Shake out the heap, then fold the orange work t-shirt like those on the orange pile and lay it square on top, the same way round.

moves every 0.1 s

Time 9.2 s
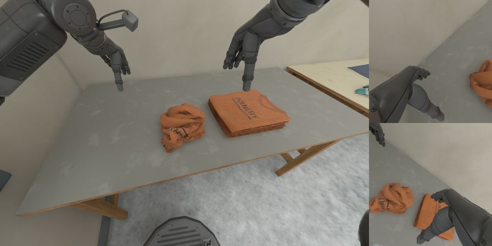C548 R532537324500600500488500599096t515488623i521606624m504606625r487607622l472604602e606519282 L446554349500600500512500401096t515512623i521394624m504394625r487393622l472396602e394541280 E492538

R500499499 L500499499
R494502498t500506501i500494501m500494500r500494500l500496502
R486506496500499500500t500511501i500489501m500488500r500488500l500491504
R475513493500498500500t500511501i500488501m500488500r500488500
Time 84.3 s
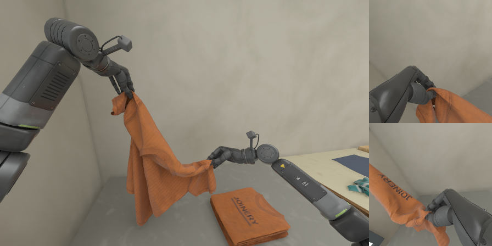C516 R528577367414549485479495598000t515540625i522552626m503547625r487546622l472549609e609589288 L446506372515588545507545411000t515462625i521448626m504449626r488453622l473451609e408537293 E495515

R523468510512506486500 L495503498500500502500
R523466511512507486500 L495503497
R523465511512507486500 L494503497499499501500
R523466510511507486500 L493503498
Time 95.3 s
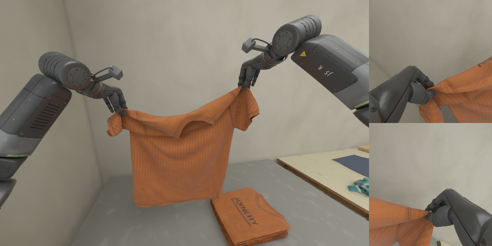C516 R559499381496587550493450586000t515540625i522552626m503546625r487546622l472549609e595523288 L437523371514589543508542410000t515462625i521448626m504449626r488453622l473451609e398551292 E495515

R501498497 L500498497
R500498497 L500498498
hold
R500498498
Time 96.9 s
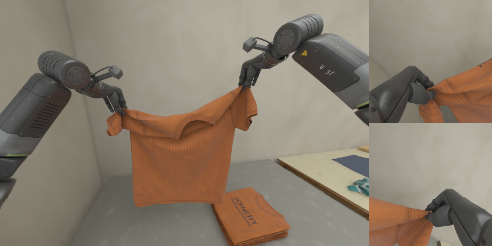C516 R560499380496587550493450586000t515540625i522552626m503546625r487546622l472549609e595523288 L437523371514589543508542410000t515462625i521448626m504449626r488453622l473451609e398551292 E495515

E496503
E477517
E446540
E411565
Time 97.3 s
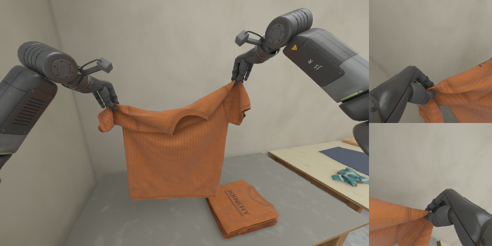C519 R547498385492587549486450586000t515540625i522552626m503546625r487546622l472549609e590522296 L426522366511589544515542410000t515462625i521448626m504449626r488453622l473451609e393550284 E490518

E385584
E374592
E381587
E405570
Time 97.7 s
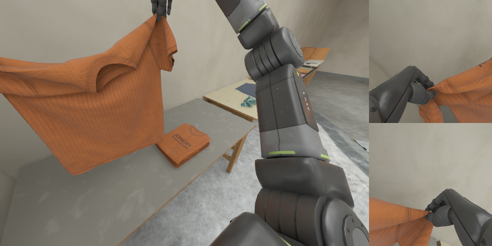C540 R465489391470587539447450569000t515540625i522552626m503546625r487546622l472549609e545513333 L367512316489589543556542428000t515462625i521448626m504449626r488453622l473451609e377540228 E462539

E440544
hold
hold
hold
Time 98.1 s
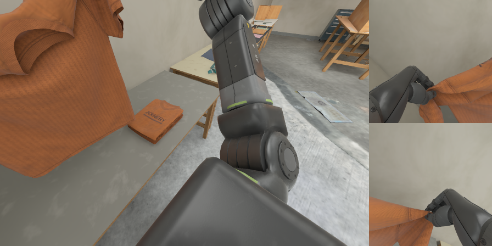C548 R432485382462587532434450556000t515540625i522552626m503546625r487546622l472549609e522509342 L352509289480589540569542441000t515462625i521448626m504449626r488453622l473451609e380537205 E450548

hold
hold
hold
hold
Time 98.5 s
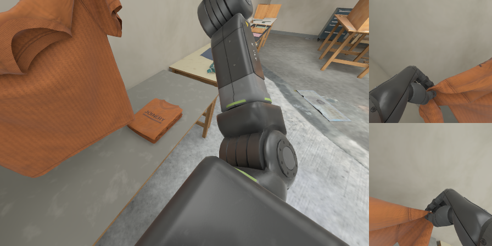C549 R431485382462587532434450556000t515540625i522552626m503546625r487546622l472549609e522509342 L351509288480589540570542442000t515462625i521448626m504449626r488453622l473451609e380537205 E450548

hold
hold
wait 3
B499497503
B498491509
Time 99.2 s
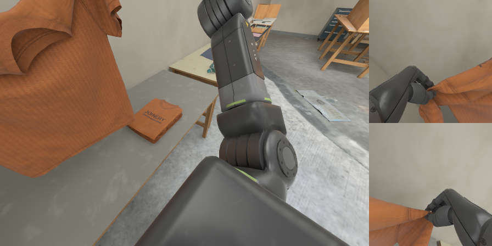C549 R431485382462587532434450556000t515540625i522552626m503546625r487546622l472549609e522509342 L351509288480589540570542442000t515462625i521448626m504449626r488453622l473451609e380537205 E450548

B496484516
B494478523
B492472529
B491466536
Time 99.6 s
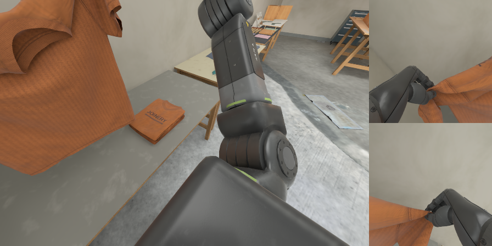C549 R431485382462587532434450556000t515540625i522552626m503546625r487546622l472549609e523509342 L352509288480589540570542442000t515462625i521448626m504449626r488453622l473451609e380537205 E450548

B490461541
B489456547
B488451551
B487446555
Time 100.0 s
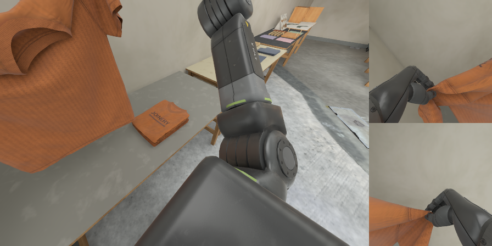C548 R431485382462587532434450556000t515540625i522552626m503546625r487546622l472549609e522509342 L351509288480589540570542442000t515462625i521448626m504449626r488453622l473451609e380537205 E450548

B486442560
B486440563
B486438565
B485435567
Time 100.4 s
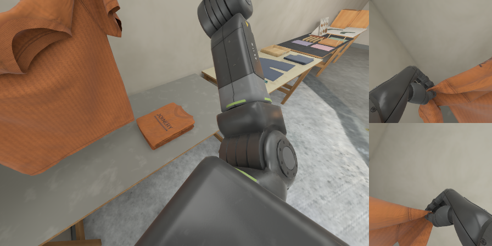C549 R431485382462587532434450556000t515540625i522552626m503547625r487546622l472549609e521509342 L351509288480589540569542442000t515462625i521448626m504449626r488453622l473451609e379537205 E450548

B485434569
B485433570
B485434569
B485434568
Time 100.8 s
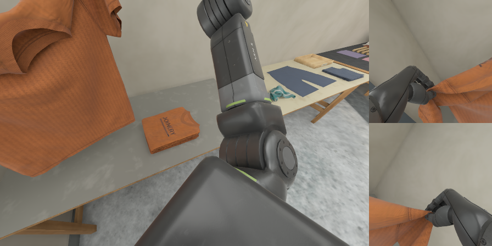C549 R431485382462587532434450556000t515540625i522552626m503547625r487546622l472549609e521509342 L351509289480589540570542442000t515462625i521448626m504449626r488453622l473451609e379537205 E450548

B485436567
B485437566
B486439563
B487443559
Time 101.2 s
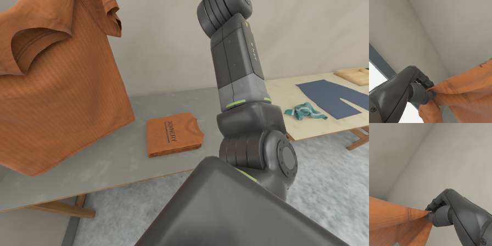C549 R431485382462587532434450556000t515540625i522552626m503547625r487546622l472549609e521509342 L351509288480589540570542442000t515462625i521448626m504449626r488453622l473451609e379537205 E450548

B487447556
B488451552
B489455547
B490460541
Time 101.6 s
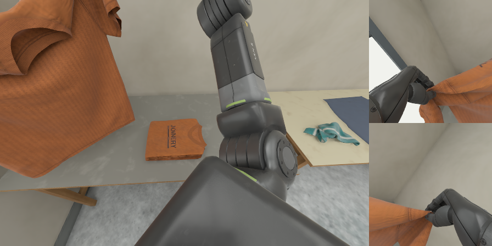C549 R431485382462587532434450556000t515540625i522552626m503547625r487546622l472549609e521509342 L351509288480589540570542442000t515462625i521448626m504449626r488453622l473451609e379537204 E450548

B491466535
B493472529
B494478523
B495485517
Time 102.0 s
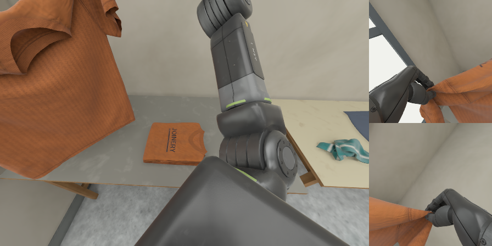C549 R431485382462587532434450556000t515540625i522552626m503547625r487546622l472549609e520509341 L351509288480589540569542442000t514462625i521448626m504449626r488453622l473451609e379537204 E450548

B497491510
hold
hold
hold
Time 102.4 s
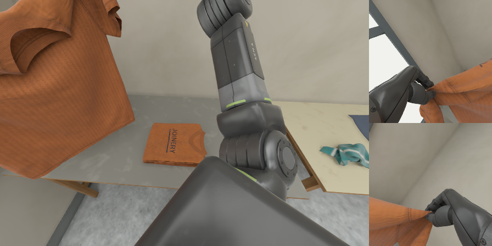C549 R431485381462587532434450556000t515540625i522552626m503547625r487546622l472549609e521509342 L351509288480589540570542442000t514462625i521448626m504449626r488453622l473451609e379537204 E450548

hold
hold
hold
hold
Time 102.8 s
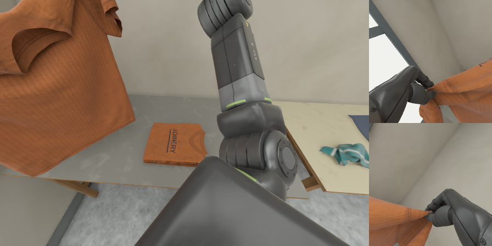C549 R431485382462587532434450556000t515540625i522552626m503547625r487546622l472549609e522509342 L352509288480589540570542442000t514462625i521448626m504449626r488453622l473451609e380537204 E450548

hold
hold
hold
hold
